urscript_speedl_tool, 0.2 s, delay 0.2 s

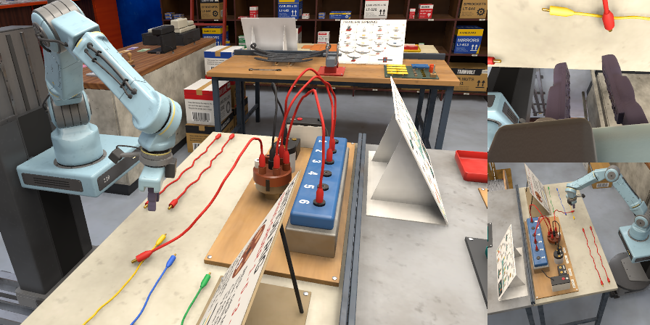R -213 446 773, -15 99 -1, 3 -1 -100, 30. Base. Camera 575, -1 43 90, 100 3 0

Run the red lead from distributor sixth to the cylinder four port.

speedl(in_tool([-0.011, 0.049, 0.156, -0.14, -0.53, -0.38]), a=5)
rq_move(148)
set_base([0.000, 0.000, 0.00])
